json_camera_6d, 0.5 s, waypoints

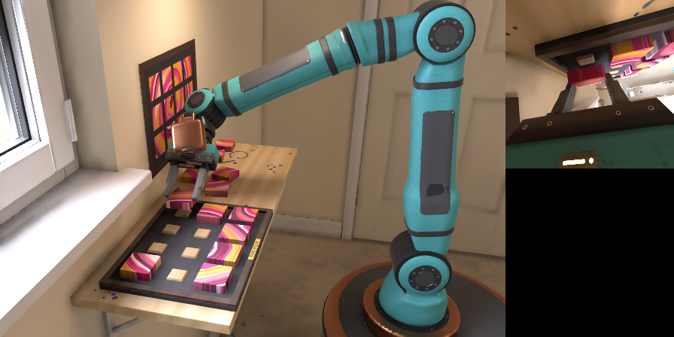R -156 56 1000, -18 88 -43, 97 10 -21, 54. Camera 1372, 0 -91 -42
{"arm": {"position": [-0.156, 0.056, 1.000], "rotation": [0.138, 0.460, 0.877, 0.973, 0.102, -0.206], "gripper": 0.054}}

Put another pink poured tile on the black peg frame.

{"arm": {"position": [-0.156, 0.074, 1.007], "rotation": [0.137, 0.460, 0.877, 0.974, 0.101, -0.205], "gripper": 0.044}}
